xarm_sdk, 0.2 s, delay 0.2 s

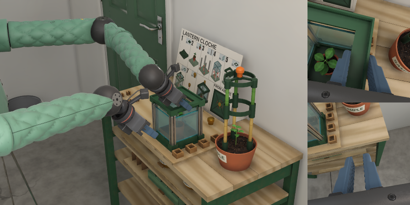R 600 -516 235, 66 14 -74, 21 -98 0, 16. L 801 -303 182, 66 14 -74, 21 -98 0, 28. Base. Camera 252 -1645 970, 27 84 -47, 95 -32 -4
right.set_servo_cartesian([600.4, -515.9, 235.3, -180.0, -42.1, 12.2])
right.set_gripper_position(123)
left.set_servo_cartesian([801.2, -303.4, 181.7, 179.9, -42.2, 12.5])
left.set_gripper_position(213)
base.move(0.0, 0.0, 0.0)

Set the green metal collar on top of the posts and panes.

right.set_servo_cartesian([600.2, -516.2, 235.3, -180.1, -42.1, 12.2])
left.set_servo_cartesian([800.6, -302.6, 167.3, 180.2, -42.2, 12.2])
left.set_gripper_position(0)
